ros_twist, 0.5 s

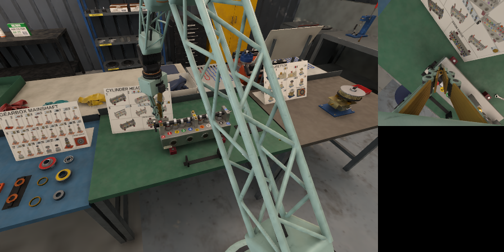R 818 148 1015, 0 0 -100, 62 -78 0, 12. Base. Head -16 43. Camera 59 187 1621, 70 -20 -68, -27 -96 0

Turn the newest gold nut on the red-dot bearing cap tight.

twist: {linear: {x: 0.001, y: 0.000, z: -0.001}, angular: {x: 0.00, y: -0.01, z: -0.01}}
gripper: {position: 0.027}
cmd_vel: {linear: {x: 0.000, y: 0.000}, angular: {z: 0.000}}
head: {pan: 0.00, tilt: 0.00}
